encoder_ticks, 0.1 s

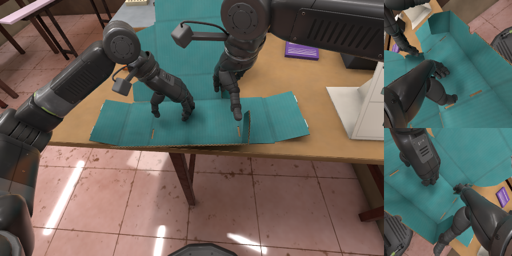R joints 119 5 -94 83 95 -80 50, 489 85 873, -34 -19 -92, 81 44 -39, 96, tips 15 -36 106, 21 130 106, 4 130 108, -12 131 104, -31 125 84. L joints 70 55 -43 110 88 -90 -24, 473 239 805, -7 18 -98, -33 92 20, 61, tips 15 -9 124, 21 -85 125, 3 -84 125, -12 -86 121, -28 -87 109. Torso joints 138. Base. Head 21 41. Camera 187 32 1202, 53 27 -80, 35 -93 -8
3403,2104,984,2993,3127,1133,2615,96,15,-36,106,21,130,106,4,130,108,-12,131,104,-31,125,84,2839,2674,1564,3294,3054,1027,1776,61,15,-9,124,21,-85,125,3,-84,125,-12,-86,121,-28,-87,109,138,0,0,2048,2288,2515

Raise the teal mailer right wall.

3413,2192,1026,3076,3127,1149,2482,96,15,-36,106,21,131,107,4,130,108,-12,131,104,-30,125,83,2839,2672,1555,3293,3043,1019,1776,60,15,-8,125,21,-83,126,3,-85,126,-12,-86,121,-28,-87,109,138,0,0,2048,2286,2515
